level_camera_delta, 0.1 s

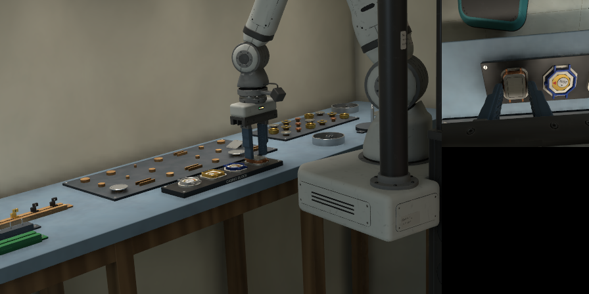R 55 420 1675, 0 100 0, -72 0 -69, 36. Camera 454, -2 23 97, 100 6 0

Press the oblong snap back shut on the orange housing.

R500500500500500500473
